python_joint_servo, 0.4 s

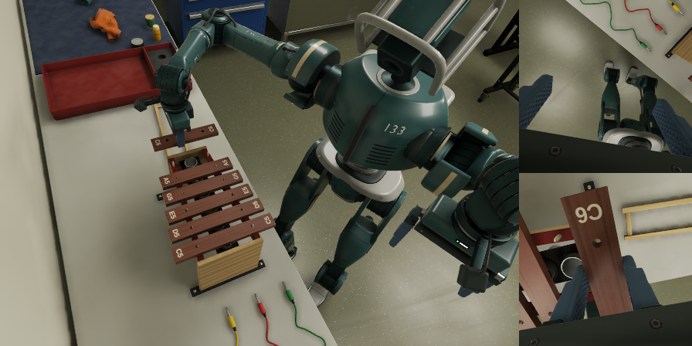R joints 76 88 -71 116 -88 96 53, 354 -418 250, 0 0 -100, -42 -91 1, 37. L joints 152 41 -122 89 -47 105 -140, 401 249 523, 0 0 -100, 0 -100 0, 110. Torso joints 434. Base. Camera 776 146 1029, -50 -32 -80, -65 76 10
right.servo_j([1.334, 1.534, -1.232, 2.018, -1.537, 1.672, 0.922])
right.gripper.move(0.037)
left.servo_j([2.658, 0.723, -2.134, 1.552, -0.821, 1.834, -2.443])
left.gripper.move(0.110)
torso.move(0.434)
base.move(0.000, 0.000, 0.000)

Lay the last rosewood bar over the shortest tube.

right.servo_j([1.386, 1.392, -1.283, 2.016, -1.556, 1.687, 1.049])
right.gripper.move(0.028)
left.servo_j([2.657, 0.726, -2.135, 1.558, -0.822, 1.829, -2.442])
torso.move(0.436)
